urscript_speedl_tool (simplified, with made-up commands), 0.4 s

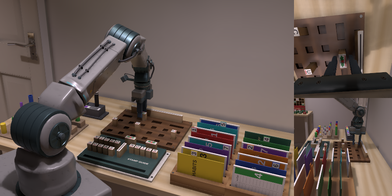R -17 687 1366, 0 100 0, 40 0 92, 31. Base. Camera 1532, 0 41 91, 100 -1 0

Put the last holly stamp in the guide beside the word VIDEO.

speedl(in_tool([0.001, 0.001, 0.014, 0.00, 0.00, 0.00]), a=5)
rq_move(232)
set_base([0.000, 0.000, 0.000])
